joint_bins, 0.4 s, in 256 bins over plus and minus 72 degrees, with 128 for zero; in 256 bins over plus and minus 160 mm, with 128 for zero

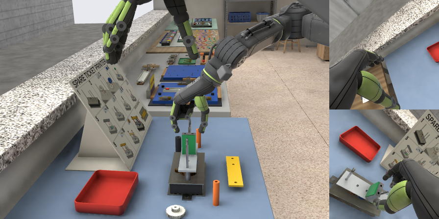R joints 106 66 -112 116 59 -60 64, 498 -290 143, 0 0 -100, 100 -6 0, 31, tips 15 15 124, 15 78 126, 6 44 74, -10 40 66, -22 39 59. L joints 111 20 -73 80 -107 98 -124, 551 66 410, 0 0 -100, -100 0 0, 96, tips 15 12 123, 21 -106 124, 4 -106 125, -13 -107 122, -28 -104 102. Torso joints 416. Base. Camera 503 619 513, 6 -94 -33, -100 -5 -3

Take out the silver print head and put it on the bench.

125 128 127 127 124 130 130 82 128 128 128 128 128 128 128 128 128 128 128 128 128 128 128 128 128 128 128 128 128 128 255 128 128 128 128 128 128 128 128 128 128 128 128 128 128 128 128 128 128 128
